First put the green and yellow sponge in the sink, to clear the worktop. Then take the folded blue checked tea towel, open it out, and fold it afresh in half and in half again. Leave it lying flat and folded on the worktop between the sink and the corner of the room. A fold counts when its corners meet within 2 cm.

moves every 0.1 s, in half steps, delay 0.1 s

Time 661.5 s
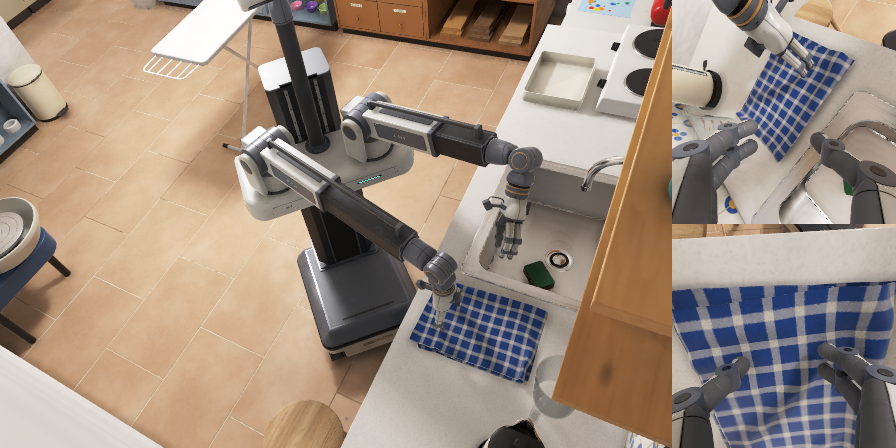C551 R518847429507600499548497587070t500456645i512543646m488543647e496784447 L558804452472581449490551586054t500536646i512465647m488465647e556758500

R497508501
R497504501
hold
hold
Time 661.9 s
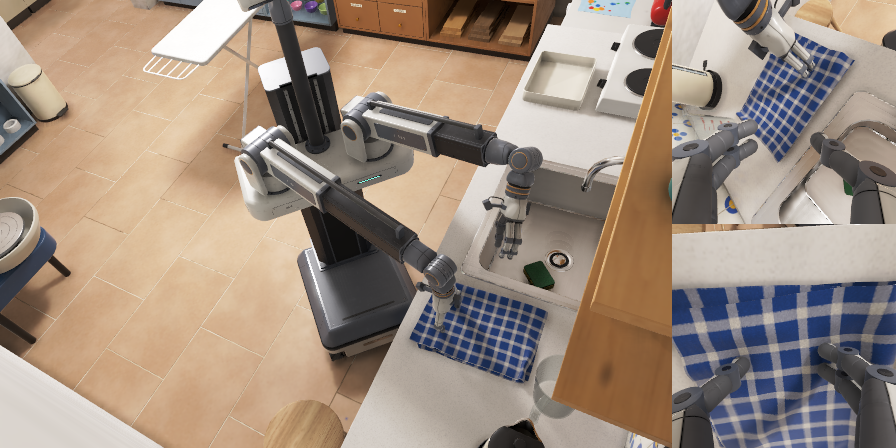C551 R518848429507600499548497587070t500456645i512543646m488543647e496786447 L558804452472581449490551586054t500536646i512465647m488465647e556758500

hold
R499498502
R499500502
R499502502
R497502501
R497502501
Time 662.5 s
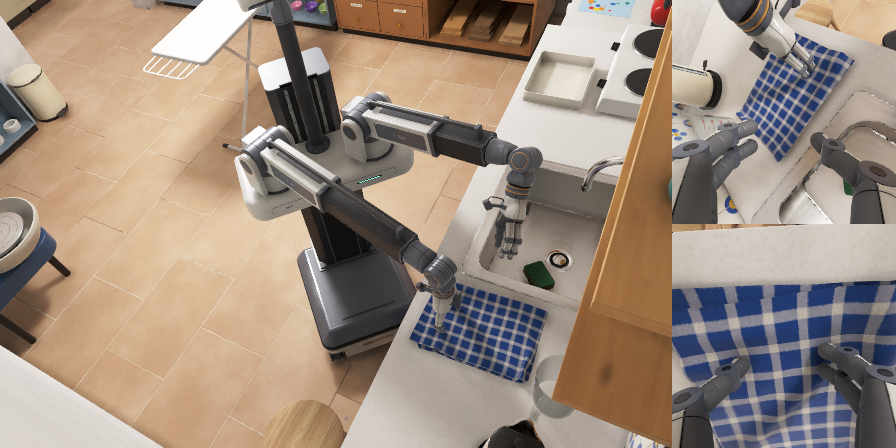C551 R518849429507600499549497587070t500456645i512543646m488543647e496786447 L558804452472581449490551586054t500536646i512465647m488465647e556758500

hold
R499502502
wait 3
R497502501498500499500
hold
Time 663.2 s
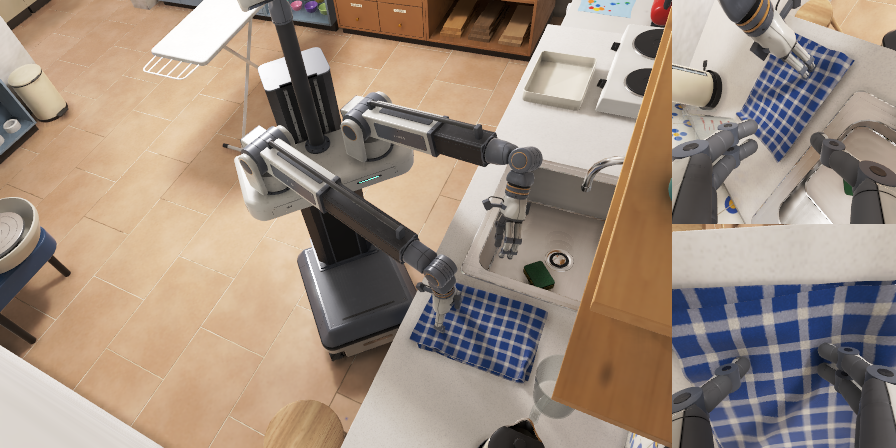C551 R518849429507600499549498587070t500456645i512543646m488543647e496786447 L558804452472581449490551586054t500536646i512465647m488465647e556758500

R494502504i500500501
R490502507
R484502511
R480502511
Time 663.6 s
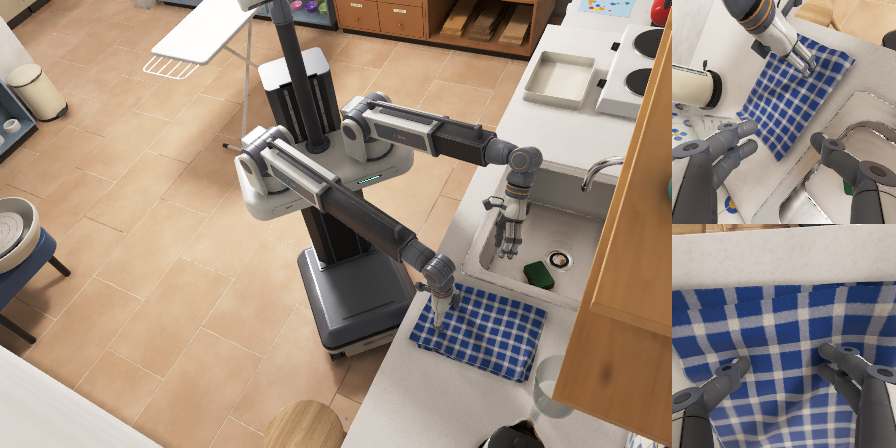C551 R517849430507600498549498587070t500456645i512543647m488543647e494786448 L558804452472581449490551586054t500536646i512465647m488465647e556758500

R476502514
R475502513
R475504513i500499500
R475504513
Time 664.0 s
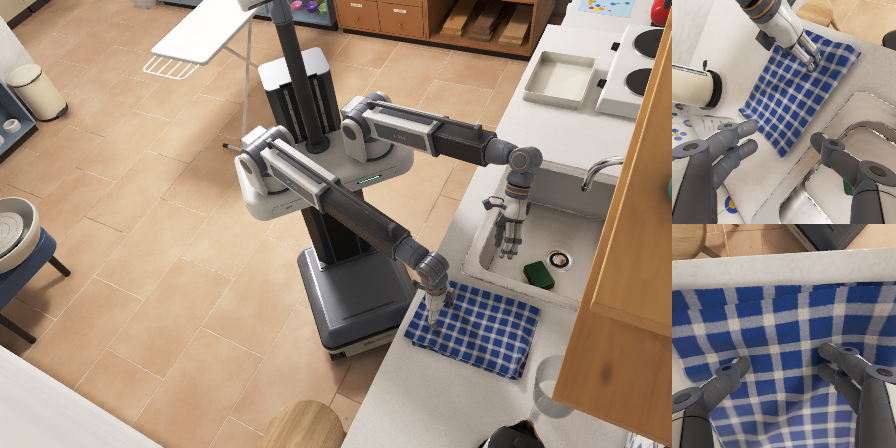C551 R513849432508600498549498587070t500456645i512543647m488543647e490786451 L558804452472581449490551586054t500536646i512465647m488465647e556758500

R474502515
R475502513
R479502513
R483502508
